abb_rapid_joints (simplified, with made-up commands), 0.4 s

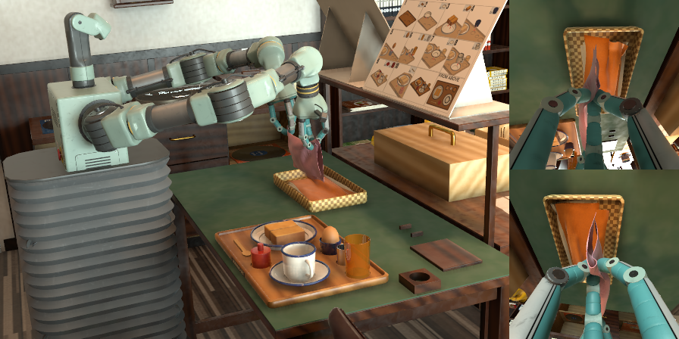R joints 108 46 -97 78 -108 105 31, 591 -303 184, 14 17 -98, -85 53 -3, 0, tips 0 -6 148, 8 7 148, -7 2 148. L joints 101 -8 -83 48 -121 107 51, 598 -124 185, 13 -18 -97, 88 47 3, 0, tips 0 5 148, 9 -8 148, -6 -3 148. Torso joints 243. Base. Camera -201 -2000 702, 32 90 -30, 93 -36 -6
T_ROB_R: MoveAbsJ [108.2,46.0,-97.0,77.5,-108.2,104.5,30.7], v10, fine, tool0;
T_ROB_R: g_MoveTo 0.0;
T_ROB_R: Set_thumb [0.0,-5.5,147.9];
T_ROB_R: Set_index [8.2,7.1,148.4];
T_ROB_R: Set_middle [-7.2,2.4,148.4];
T_ROB_L: MoveAbsJ [101.0,-8.3,-82.6,48.4,-121.0,107.2,51.4], v10, fine, tool0;
T_ROB_L: g_MoveTo 0.0;
T_ROB_L: Set_thumb [0.0,5.3,147.8];
T_ROB_L: Set_index [9.1,-7.7,148.1];
T_ROB_L: Set_middle [-5.6,-3.4,147.8];
Set_torso [243.2];
Set_base [0.0,0.0,0.0];

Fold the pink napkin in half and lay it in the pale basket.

T_ROB_R: Set_thumb [0.0,3.5,143.5];
T_ROB_R: Set_index [-3.1,-1.9,141.9];
T_ROB_R: Set_middle [4.5,-2.8,141.5];
T_ROB_L: g_MoveTo 9.1;
T_ROB_L: Set_thumb [0.0,-10.8,138.6];
T_ROB_L: Set_index [-10.3,6.1,135.1];
T_ROB_L: Set_middle [12.8,7.4,135.0];
Set_base [-0.1,0.0,0.0];
